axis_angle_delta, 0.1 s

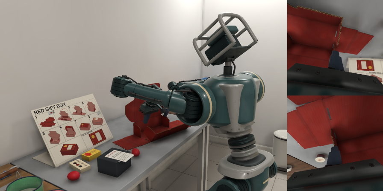R 555 -130 867, 33 0 -94, 0 100 0, 0. L 473 115 902, 40 1 -91, 0 100 1, 0. Base. Camera -602 1022 1390, 75 -62 -23, -64 -76 -2

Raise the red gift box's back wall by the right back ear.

right position: 0.2 -0.1 -1.1; rotation: -0.63 0.74 -0.22 0.4
left position: 0.1 0.0 -0.2; rotation: -0.12 0.97 0.20 0.1
